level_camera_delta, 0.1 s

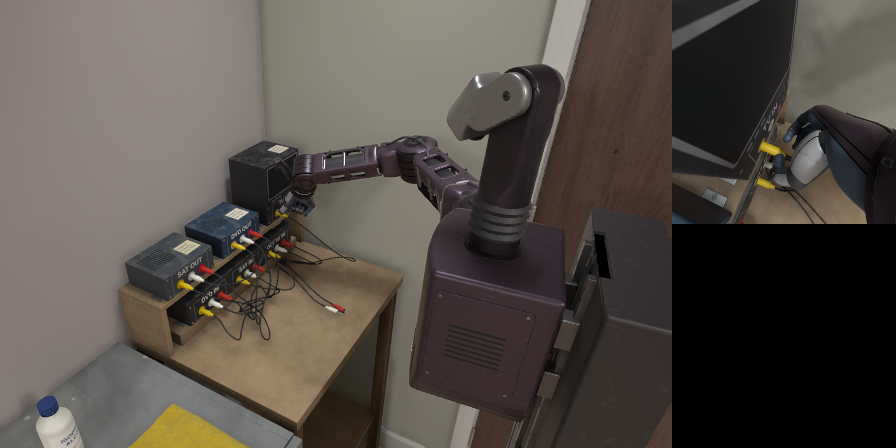R -116 648 1128, -56 83 2, 47 30 83, 10, tips 14 23 91, 15 56 92, 6 37 61, -8 34 53, -18 33 48. Base. Camera 1619, 1 51 86, 100 -3 0

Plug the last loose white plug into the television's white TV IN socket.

R523491485501470499501t500500500i500500500m500500501r500500502l500500501 B500500500
